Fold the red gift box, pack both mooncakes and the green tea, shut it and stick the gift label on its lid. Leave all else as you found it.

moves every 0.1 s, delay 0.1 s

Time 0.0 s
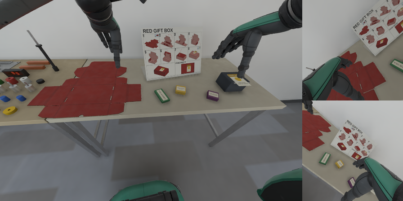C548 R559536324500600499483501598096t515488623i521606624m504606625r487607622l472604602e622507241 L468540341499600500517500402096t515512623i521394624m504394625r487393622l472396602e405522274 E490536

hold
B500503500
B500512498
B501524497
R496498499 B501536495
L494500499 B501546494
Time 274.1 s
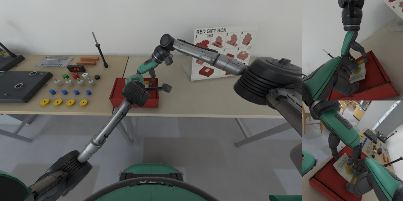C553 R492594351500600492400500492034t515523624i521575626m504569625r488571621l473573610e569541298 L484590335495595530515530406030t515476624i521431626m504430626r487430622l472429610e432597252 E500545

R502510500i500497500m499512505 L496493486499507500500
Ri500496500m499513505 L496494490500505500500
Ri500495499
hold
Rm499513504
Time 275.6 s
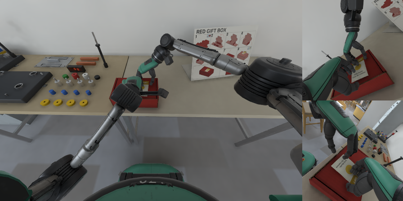C553 R492593351501600492400500492035t515523624i521570625m503575627r488571621l473573610e569540298 L479585328497596529508530405035t515478624i521428626m504428626r487427622l472426610e425597249 E500545

R489495502m500503500 L457484497r500490500
R486497503m501491497 L455489500499502500500l500495500
R485500505m501488496 L454491502499504500500l500497500
R489507504 L451493505499506500500
R496513501e494502501 L449494507499507500500
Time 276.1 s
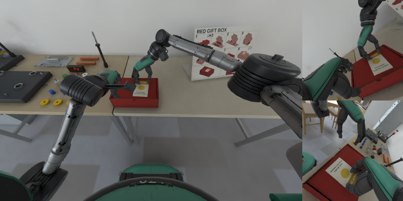C553 R486592352502600491400501492034t515523624i521570625m504573626r488571621l473573610e562539299 L456578327499596528504528404060t515490624i521416626m503415626r487415622l473413610e412594242 E500545

R500504500m500498499 L447496510499508501500
R502492498 L446497513499510501500
R501491491 L446498516499511500500
R500495484 L449498516499511500500
R500500479 L468499510
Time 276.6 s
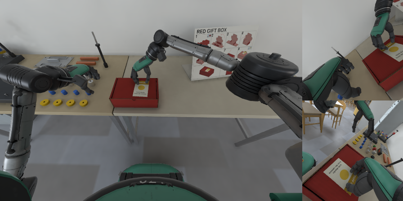C553 R486591350502600492400501492033t515523624i521570625m504570625r488571621l473573610e565538298 L428576333504597526487526404060t515491624i521416626m503415626r487415622l473413610e400587235 E500545

R500502480 L488499504500502500500
R501508487
R501512495
R500503499
R500491499
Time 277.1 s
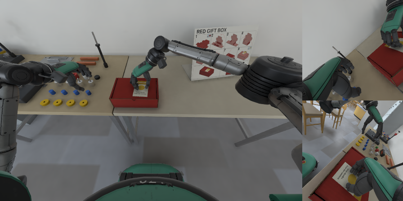C553 R486594343502600491400501492032t515523624i521570625m504570624r488571621l473573610e570540297 L423575335504597525483526405060t515491624i521416626m503415626r487415622l473413610e398587236 E500545

R500490493e506492500
R500496485
R500499480
R500501481
R500508488
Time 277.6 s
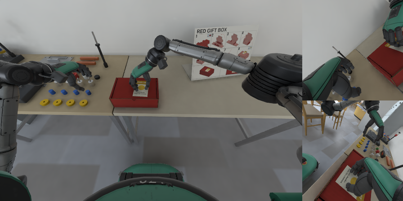C553 R486591337502600491400501492032t515523624i521570625m504570625r488571621l473573610e575538296 L423575335504597525483526405060t515491624i521416626m503415626r487415622l473413610e399587236 E500545

R499513496
R499504500
R502491501
R511489501m500501501
R518495501
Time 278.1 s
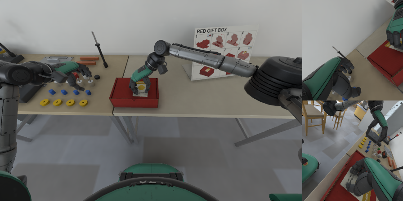C553 R486592335502600491400501492032t515523624i521570625m504570625r488571621l473573610e577539295 L423575335504597525483526405060t515491624i521416626m503415626r487415622l473413610e399587236 E500545

R515507501
R506515500e502503499
R500512500500500499500
hold
R501505501
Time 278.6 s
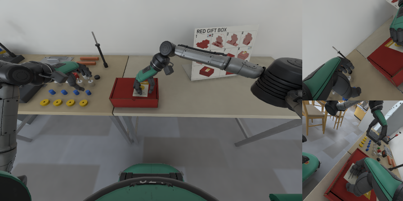C553 R490595336502600492400501492032t515523624i521570625m504568624r488571621l473573610e579539295 L423575335504597526483526405060t515491624i521416626m503415626r487415622l473413610e399587236 E500545

Rm500503502
hold
Rm499504502
Rm499504503
Rm499505503 L501499500
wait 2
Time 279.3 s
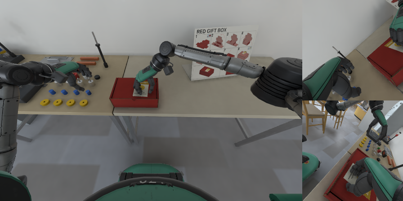C553 R490594336502600492400501492032t515523624i521570625m504568624r488571621l473573610e579539295 L423575335504597526483526405060t515491624i521416626m503415626r487415622l473413610e399587236 E500545

Rm499506503
hold
R501498501t500494500i500506500m499513503r500506500l500506500
R501485501t500489500i500512500m499520503r500511500l500510500
R501476500t500488500i500513500m500522501r500512500l500510500
R502474500500502500500m501508499
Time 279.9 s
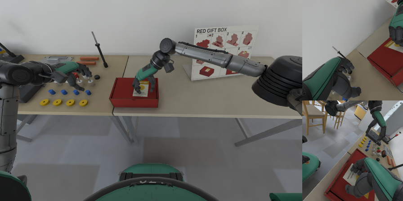C553 R491589336502600492400502492056t515514624i521581625m503587627r488581622l472582610e579537294 L423575335504597525483526405060t515491624i521416626m503415626r487415622l473413610e399587235 E500545

R507479500501504500500t500496500m501498498l500505499
R512481502501507501500t500498500m500494499
R517483504501510501500
R522484505502512502500
R526486506503514502500e528489485
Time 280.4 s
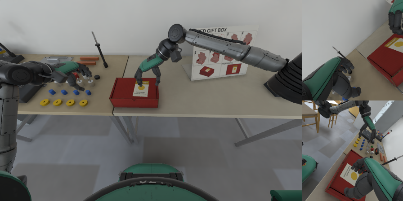C553 R498579337500600494400500506060t515509624i521584625m504585625r488584621l472587609e588533291 L423575335504597525483526405060t515491624i521416626m503415626r487415622l473413610e399587236 E500545

R528488506503516502500
R529491506502517502500
R530493506502518502500
R530494506503518502500
R529496506503517502500
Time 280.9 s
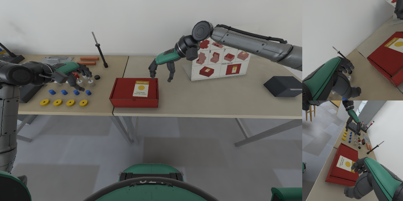C553 R513575341495600499407495536060t515509624i521584625m504584625r488584621l472587609e602530281 L423576335504597525483526405060t515491624i521416626m503415626r487415622l473413610e399587236 E500545

R529497507503517502500
R530498507503517501500
R524499505502514501500
hold
R502500500
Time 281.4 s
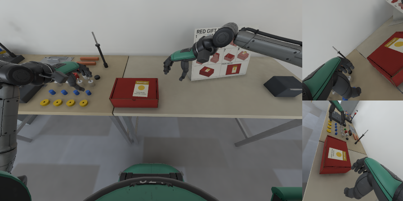C553 R525574344493600505419491558060t515509624i521584625m504584625r488584621l472587609e610529272 L423575335504597525483526405060t515491624i521416626m503415626r487415622l473413610e399587236 E500545

R499500500
hold
hold
hold
hold
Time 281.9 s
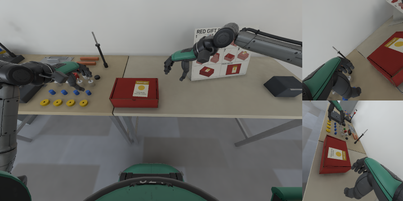C553 R525574344493600505419491558060t515509624i521584625m504584625r488584621l472587609e610529273 L423575335504597525483526405060t515491624i521416626m503415626r487415622l473413610e399587236 E500545

hold
hold
hold
hold
hold
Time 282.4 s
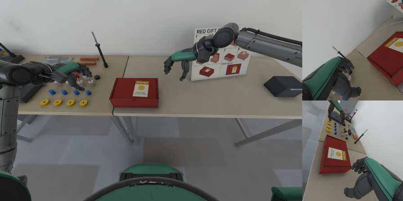C553 R525574344493600505419491558060t515509624i521584625m504584625r488584621l472587609e610529273 L423575335504597525483526405060t515491624i521416626m503415626r487415622l473413610e399587236 E500545

done
